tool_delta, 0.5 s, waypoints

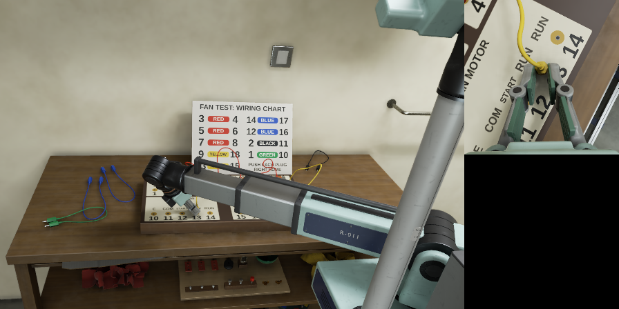R -55 814 1072, 46 82 35, 61 0 -80, 15. Base. Camera 884, 4 49 87, 100 -9 0

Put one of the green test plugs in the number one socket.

R500500483500499500513 B500500500
